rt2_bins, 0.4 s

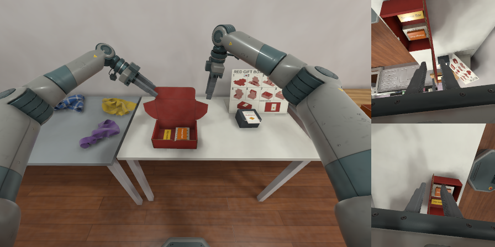R 750 -113 1063, 0 11 -99, -100 2 0, 40. L 755 157 1073, -2 -74 -67, 100 -3 0, 35. Base. Head 0 43. Camera 140 1 1436, 72 0 -69, 1 -100 0

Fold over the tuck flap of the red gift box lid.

0 128 128 128 128 128 128 176 128 126 126 128 128 128 254 128 128 128 128 128
